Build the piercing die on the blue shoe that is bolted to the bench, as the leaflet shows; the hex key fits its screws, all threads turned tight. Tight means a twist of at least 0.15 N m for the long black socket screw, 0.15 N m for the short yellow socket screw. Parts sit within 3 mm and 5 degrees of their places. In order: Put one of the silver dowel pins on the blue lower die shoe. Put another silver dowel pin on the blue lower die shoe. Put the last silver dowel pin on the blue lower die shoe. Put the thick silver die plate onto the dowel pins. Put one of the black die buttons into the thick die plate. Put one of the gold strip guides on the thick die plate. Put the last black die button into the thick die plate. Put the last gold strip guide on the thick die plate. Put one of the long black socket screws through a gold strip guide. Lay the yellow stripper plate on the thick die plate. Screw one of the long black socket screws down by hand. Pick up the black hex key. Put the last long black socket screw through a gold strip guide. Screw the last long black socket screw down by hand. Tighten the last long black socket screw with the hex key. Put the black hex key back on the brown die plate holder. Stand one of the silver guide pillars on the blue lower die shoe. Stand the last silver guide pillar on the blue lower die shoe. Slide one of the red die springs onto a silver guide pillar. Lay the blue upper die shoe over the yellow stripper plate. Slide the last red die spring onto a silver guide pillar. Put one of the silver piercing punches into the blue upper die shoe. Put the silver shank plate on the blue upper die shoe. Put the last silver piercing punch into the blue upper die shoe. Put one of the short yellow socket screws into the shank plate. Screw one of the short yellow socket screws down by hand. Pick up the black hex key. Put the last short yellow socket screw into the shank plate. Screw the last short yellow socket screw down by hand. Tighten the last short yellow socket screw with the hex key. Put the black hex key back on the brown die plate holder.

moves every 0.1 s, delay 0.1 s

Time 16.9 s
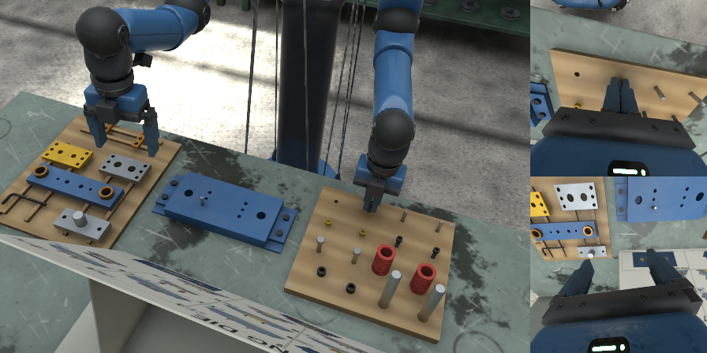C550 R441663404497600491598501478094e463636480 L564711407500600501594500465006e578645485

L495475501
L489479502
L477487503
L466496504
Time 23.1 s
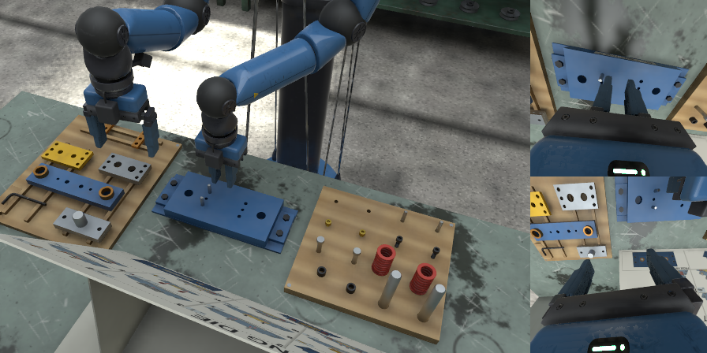C550 R441663404498600491598500478094e463636480 L486701415500600500594500465025e546635467

L549501492
L550501492
L550501492
L549501492
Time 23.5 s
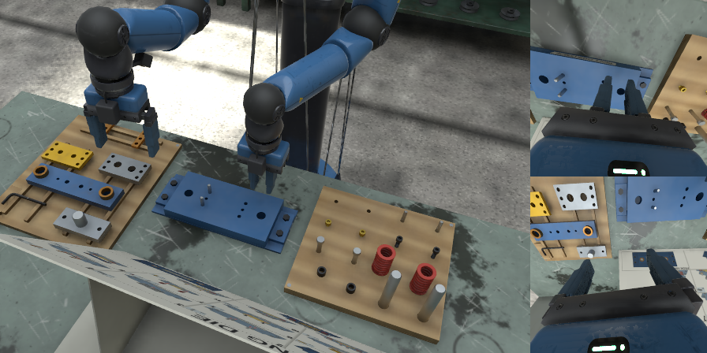C550 R441663404497600491598501478094e463636480 L508701412500600500594501465025e560641472

L549501492
L549501492
L549501492
L549501491
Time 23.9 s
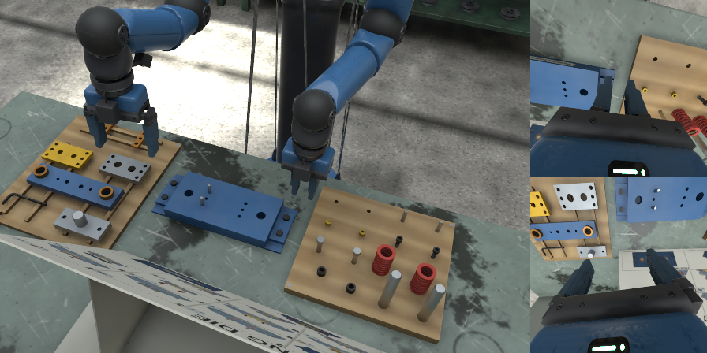C550 R441663404497600491598500478094e463636480 L530702408499600500594501465025e570643478

L549501491
L549501492
L550500492
L549501492
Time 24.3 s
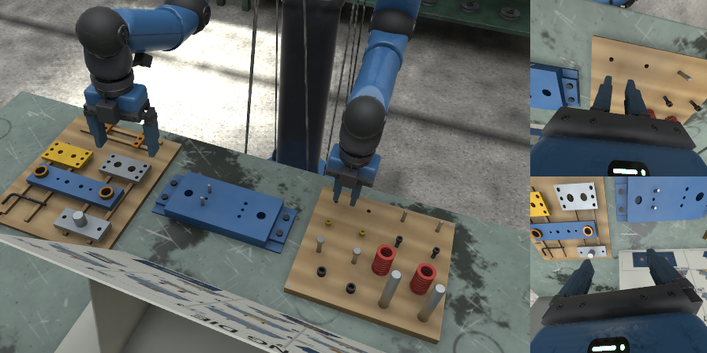C550 R441663404497600491598501478094e463636480 L552702405499600500594501465025e575645481

L547501492
L544500492
L536500493
L526500495
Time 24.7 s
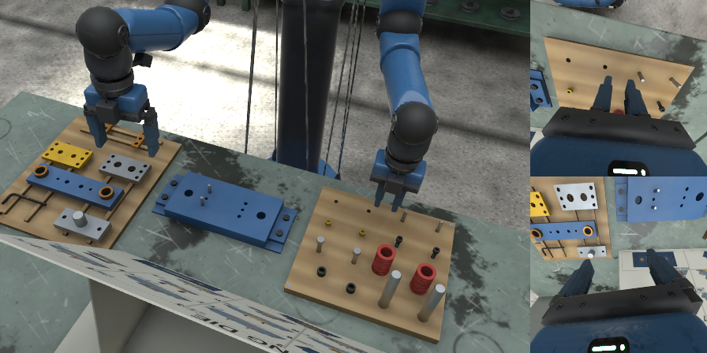C550 R441663404497600491598501478094e463636480 L573702402499600500594501465025e579645481

L516500497
L509500499
L504500499
hold
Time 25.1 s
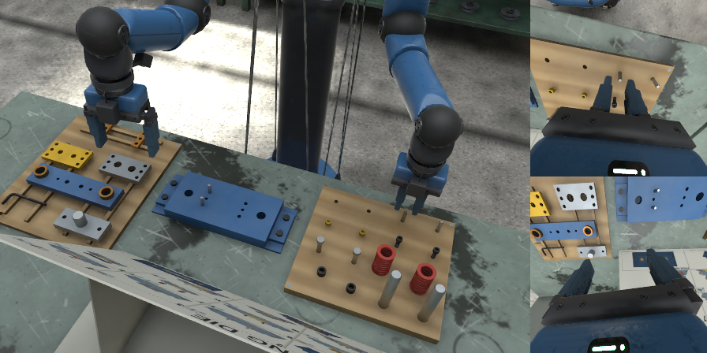C550 R441663404497600491598501478094e463636480 L581703400500600500594500465025e580644480

L501500500
hold
hold
hold
L500508501
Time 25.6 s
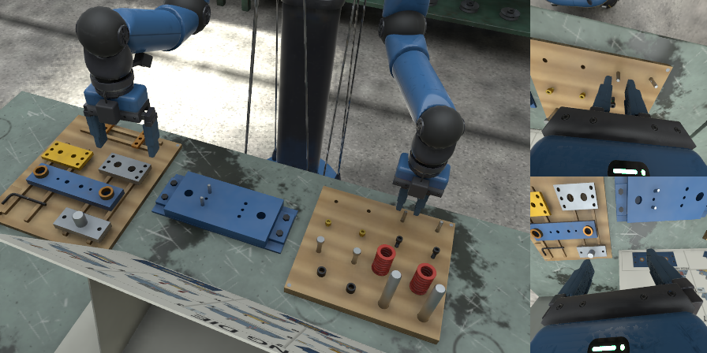C550 R441663404497600491598501478094e463636480 L582703400500600500594500465025e580644480

L500517502499500500500
L500518502
L500515501
L500509500
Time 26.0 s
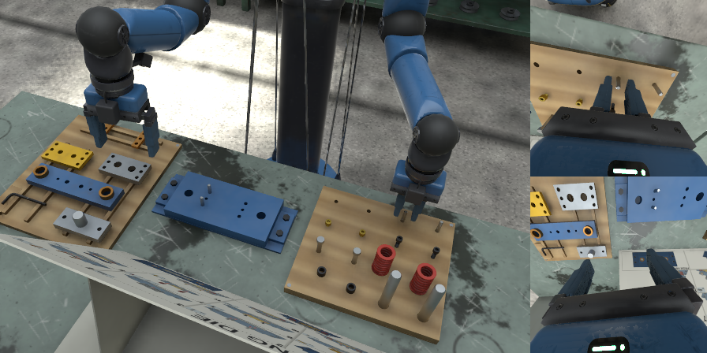C550 R441663404497600491598501478094e463636480 L582709400500600500594500465025e580645480

hold
hold
L500500501500500500475
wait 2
L500500500
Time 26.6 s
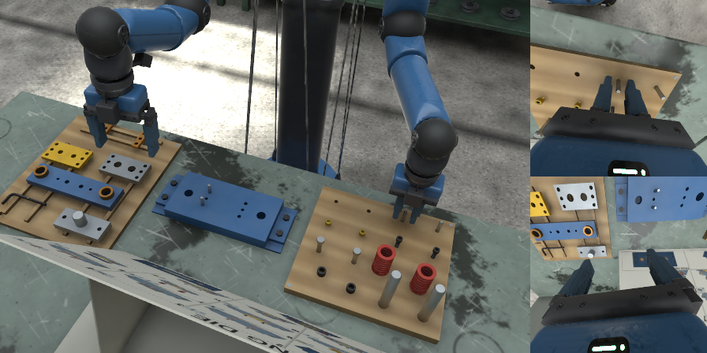C550 R441663404497600491598501478094e463636480 L582711401500600499594500465025e580645480

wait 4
L500500500
hold
hold
L500489500
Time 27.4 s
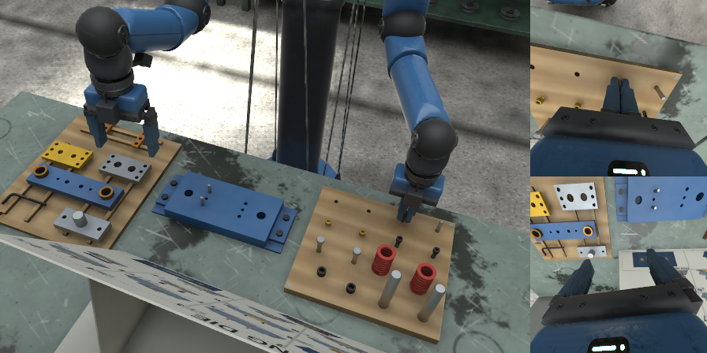C550 R441663404497600491598501478094e463636480 L582711400500600500594500465006e580644480

L499478500
L495475501
L488478501
L476486500
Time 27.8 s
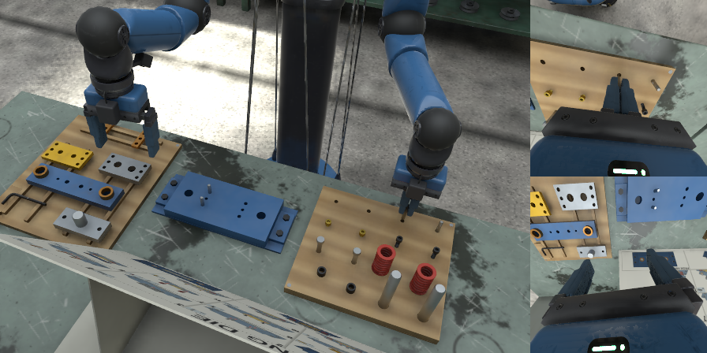C550 R441663404497600491598501478094e463636480 L581704400500600499594500465006e580645481

L465494500
L455499500
L449500500
L448499500
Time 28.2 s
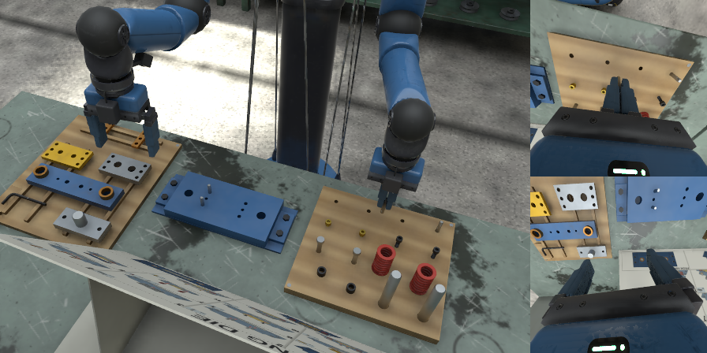C550 R441663404497600491598501478094e463636480 L566700401500600499594499465006e577644480

L448499500
L447500501
L447501501
L448501500
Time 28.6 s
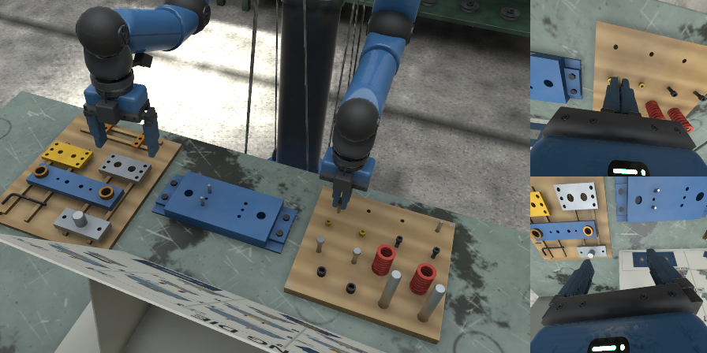C550 R441663404497600491598501478094e463636480 L543700400501600499594499465006e572643475

L448501500
L447501500
L448502500
L449502501
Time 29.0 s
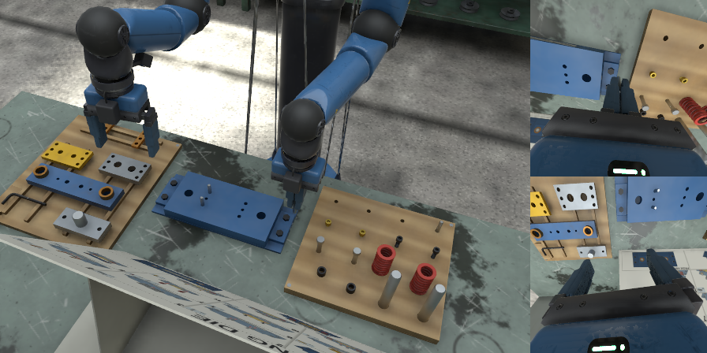C550 R441663404497600491598501478094e463636480 L519701400501600499594499465006e562640468

L451501501500500501500
L460500500
L470500500
L481500500
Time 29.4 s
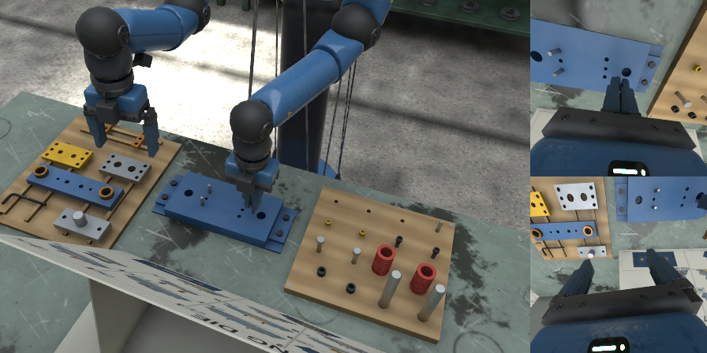C550 R441663404497600491598501478094e463636480 L498702400500600500594500465006e550633461

L490499500
L496499500
L499500501
hold
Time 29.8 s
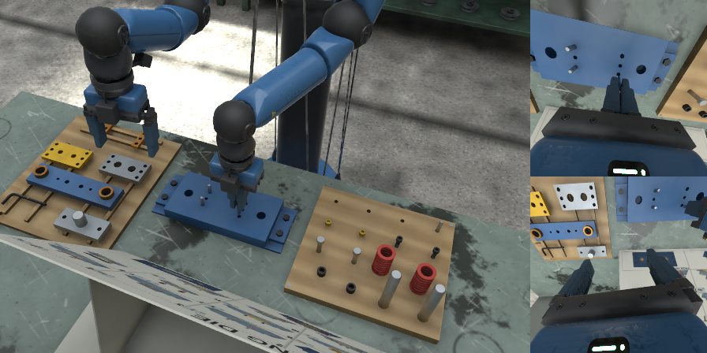C550 R441663404497600491598501478094e463636480 L492702400500600499594500465006e546631459

hold
L500500500
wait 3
L500502501
L500504501
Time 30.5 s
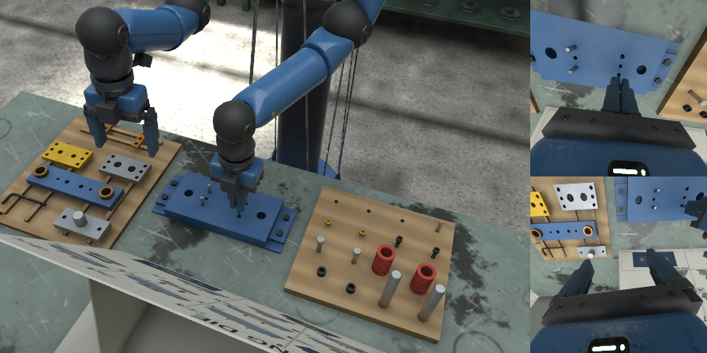C550 R441663404497600491598501478094e463636480 L492702400500600499594500465006e546631459

L501505501
L500505500
L500505500
L500504500
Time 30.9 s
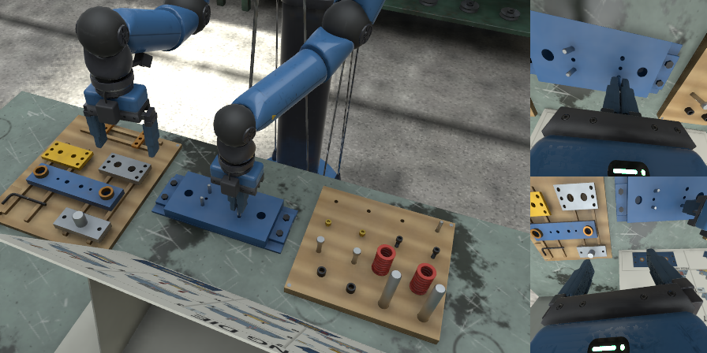C550 R441663404497600491598501478094e463636480 L492704401500600500594500465006e546631459

L500504500
L500504500
L500504500
L500505500
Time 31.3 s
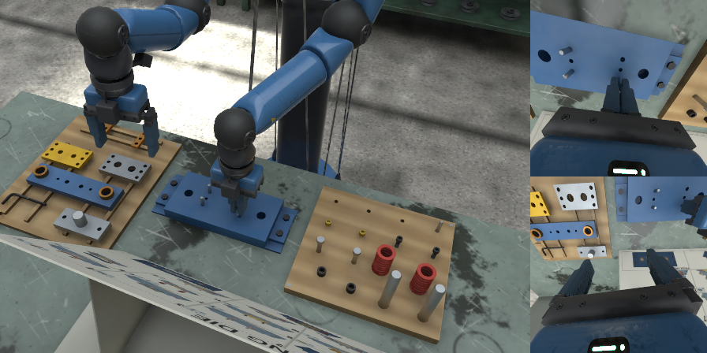C550 R441663404497600491598501478094e463636480 L492706401500600500594500465006e545630458

L500505500
L500504500
L500504500
L500505500
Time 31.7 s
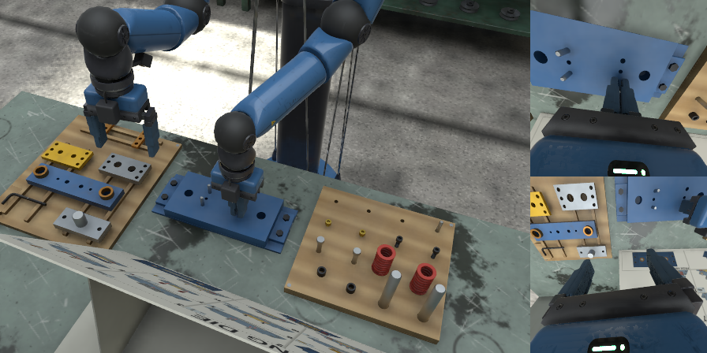C550 R441663404497600491598501478094e463636480 L492709401500600500594500465006e545630458

L500505500
L500505500
L500504500
hold
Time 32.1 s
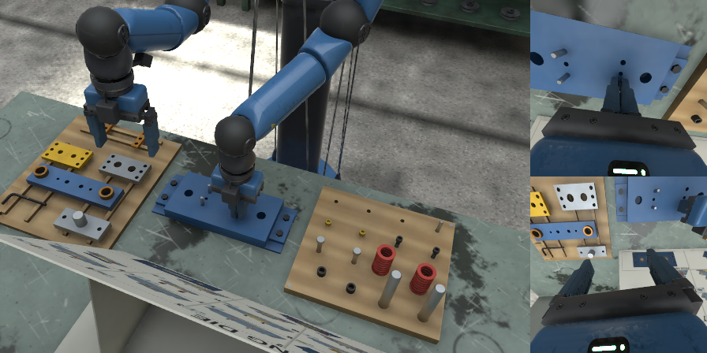C550 R441663404497600491598501478094e463636480 L492711401500600500594500465006e544629457

hold
hold
R498503502500496500481 L500500500500500500511
R497507505500492501500 L500498500
R495511509501489501500
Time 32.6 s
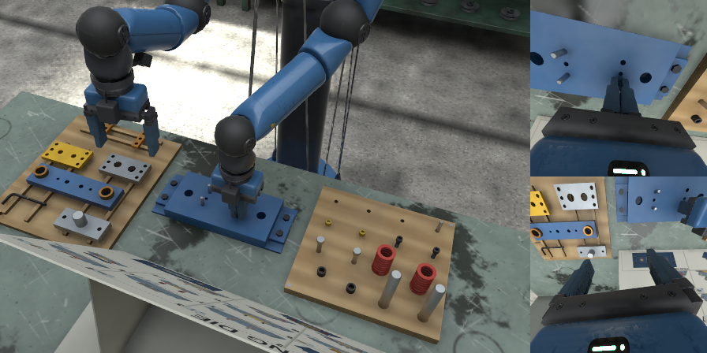C550 R441664405498600491598501481094e463637481 L492711401500600499594500465006e544629457

R494514512501486501500 L500496501
R493515513501484501500 L500488501
R493515513501483501500 L501480501500500500508
R493516513502483501500 L507480500
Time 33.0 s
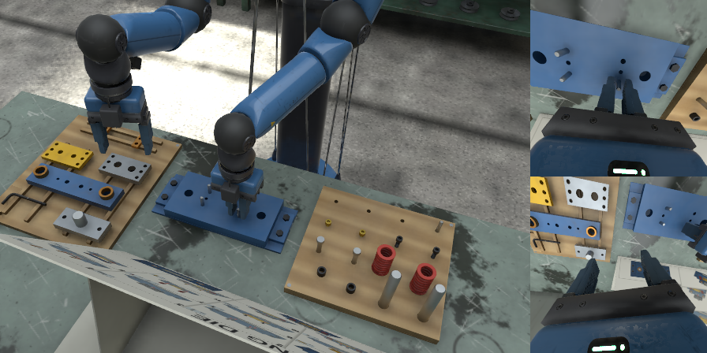C550 R438670409498600492600502502075e463639485 L492708401500600499594500465017e545630458

R492517513502483501500 L515484499
R493516513501483501500 L526491498
R493516513501483501500 L536497497
R493516513502483501500 L543501497
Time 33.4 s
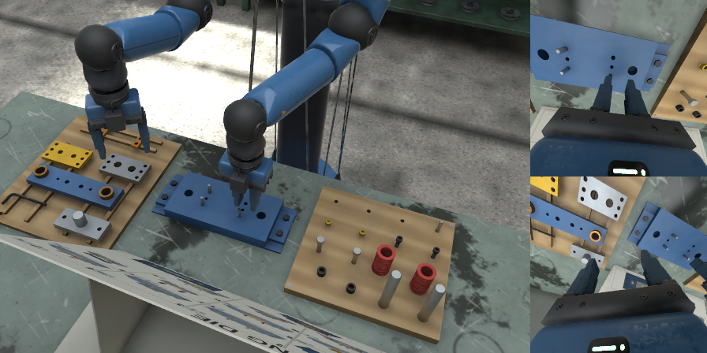C550 R434678415499600494595503531075e463641492 L501701400500600499594500465025e553635462

R493516513502483501500 L547501497
R493516513501483501500 L549501496
R492516513501483501500 L550501496
R492516514501483500500 L550501497
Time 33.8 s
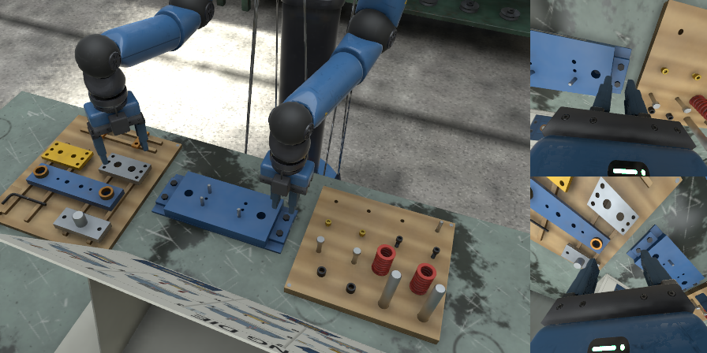C550 R431685420499600495585503553075e464642495 L519701399499600500594500465025e562639467

R493517514501483500500 L550501497
R493517513501482500500 L550500496
R492517513501483501500 L549500496
R493517513501483501500 L549501497
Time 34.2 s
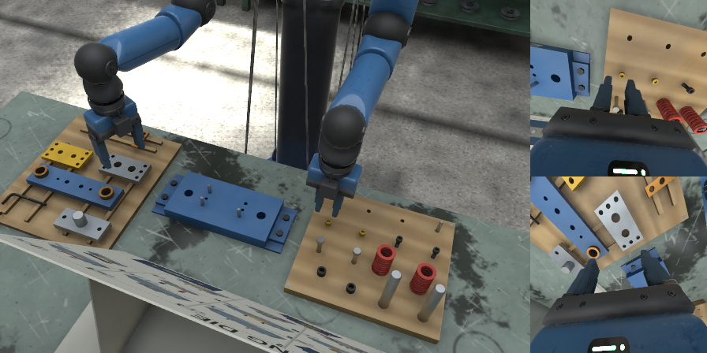C550 R428692426500600497568502574075e464643499 L542701397499600500594501465025e571642472

R492516513501483500500 L550501496
R492515513501484500500 L550501496
R494515512501485500500 L550500496
R495512509501488500500 L550500497
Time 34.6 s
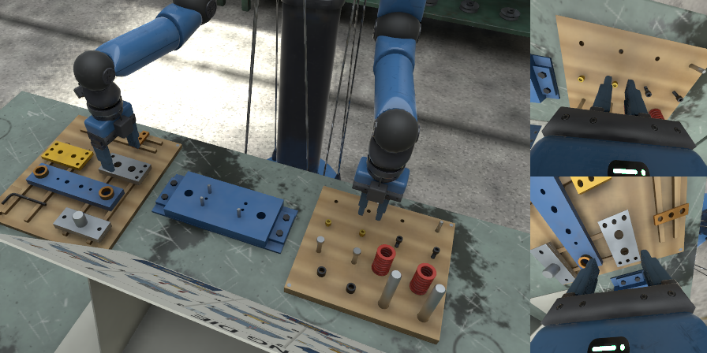C550 R424700432500600498546501589075e465644502 L564702396499600500594501465025e577643475

R497509505501493501500 L549501497
R498508503501497501500 L547501497
R500506501500499500500 L544500496
R500504500 L536500497
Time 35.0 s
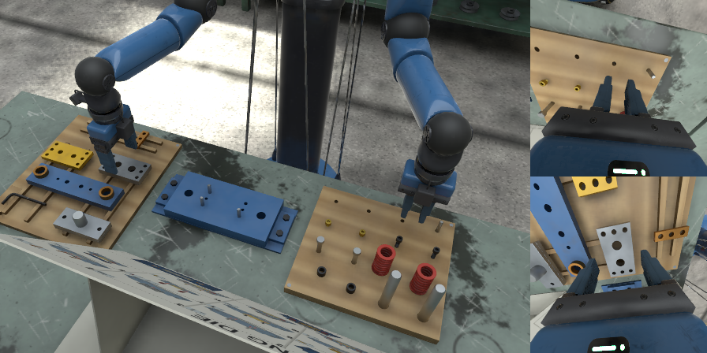C550 R423705435500600500535500594075e465644503 L586702395499600500594501465025e581643474

R500502500 L526500498
L516500499
L509500499
L505499500
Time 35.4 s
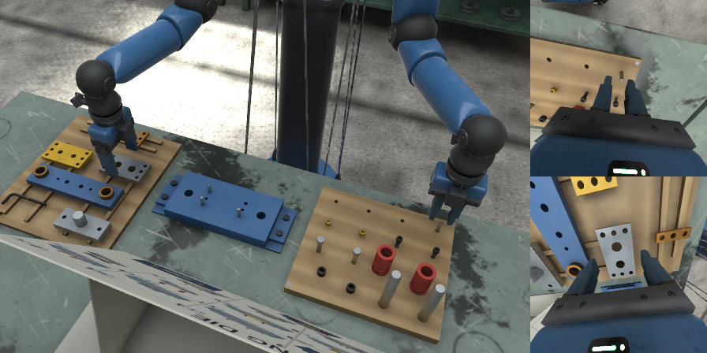C550 R423706435500600500535500594075e465644503 L598702394499600500594501465025e584643472

L502499500
hold
hold
hold
R500508500 L499509501
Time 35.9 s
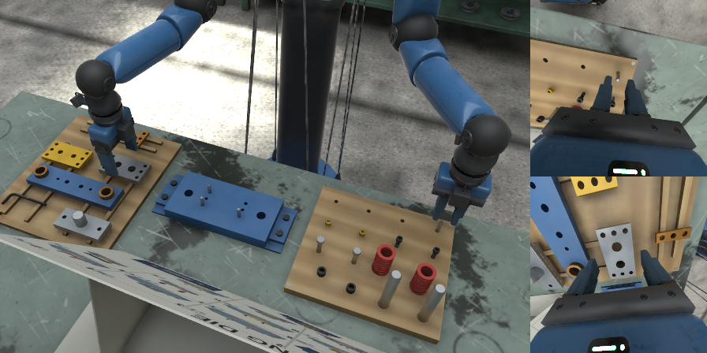C550 R423706435500600500535500594075e465644503 L599702394500600500594500465025e584643472

R500517500 L499519501501500499500
R501518500 L500520501
R500515500 L500516500500500500500
R500508500 L500509500
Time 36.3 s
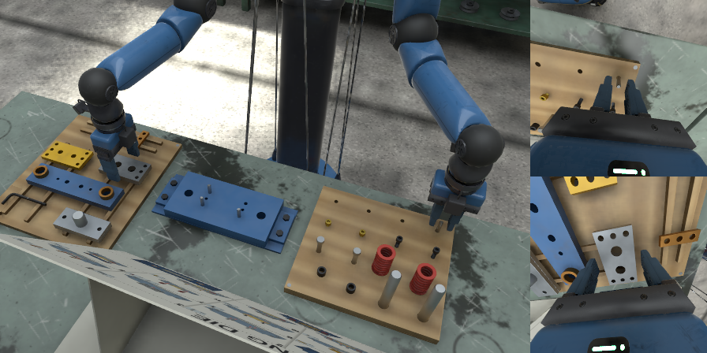C550 R423711435500600500535500594075e464644503 L599709394501600501594500465025e584642472

R500502500
hold
R500500501500500500460 L500500500500500500475
R500500501500500500460
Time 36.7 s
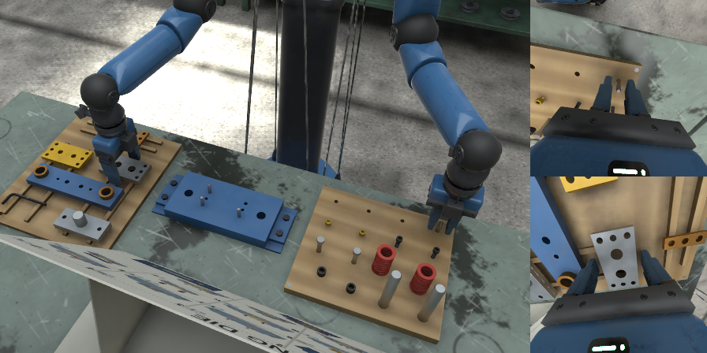C550 R423714435500600500535500594075e464644502 L599711394500600501594500465025e584642471

R500500500500500500460 L500500500
hold
R500500500500500500460
R500500500500500500490
